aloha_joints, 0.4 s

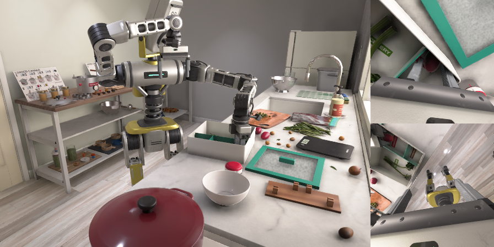R joints 125 8 -79 98 -53 98 -84, 276 39 344, 0 0 -100, 0 -100 0, 110. L joints 75 48 -82 90 80 -87 120, 486 254 46, 0 0 -100, 98 -20 0, 44. Torso joints 481. Base. Camera 1329 -307 504, -88 33 -33, 35 94 0
[1.312, 0.835, -1.427, 1.572, 1.394, -1.524, 2.096, 0.40, 2.181, 0.141, -1.385, 1.715, -0.926, 1.718, -1.461, 1.00, 0.481, 0.000, 0.000, 0.000]

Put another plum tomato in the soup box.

[1.419, 0.938, -1.335, 1.660, 1.490, -1.689, 2.142, 0.43, 2.181, 0.140, -1.385, 1.713, -0.926, 1.718, -1.460, 1.00, 0.481, 0.000, 0.000, 0.000]
